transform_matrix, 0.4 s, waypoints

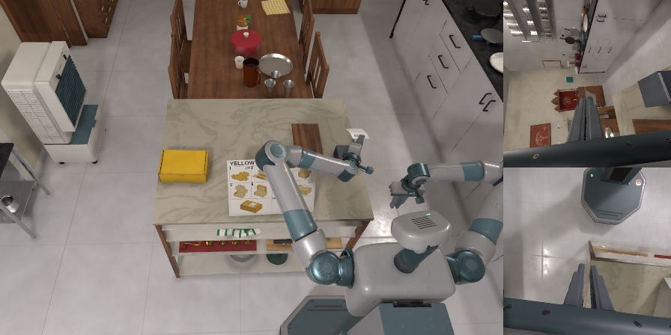R 442 -174 205, 2 0 -100, 2 100 1, 12. L 699 -27 361, 86 -46 -23, -26 0 -97, 0. Base. Camera -362 523 1637, 57 -3 -82, -1 -100 3
right matrix: -1.000 0.016 0.022 0.442 0.016 1.000 0.005 -0.174 -0.022 0.005 -1.000 0.205; gripper: 0.012
left matrix: -0.443 -0.259 0.858 0.699 -0.889 0.000 -0.459 -0.027 0.119 -0.966 -0.230 0.361; gripper: 0.000
base: 0.000 0.000 0.000

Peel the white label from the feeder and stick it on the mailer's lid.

right matrix: -1.000 0.016 0.022 0.442 0.016 1.000 0.003 -0.173 -0.022 0.003 -1.000 0.205
left matrix: -0.442 -0.259 0.859 0.699 -0.889 -0.001 -0.458 -0.026 0.120 -0.966 -0.230 0.361
base: 0.003 0.032 0.000
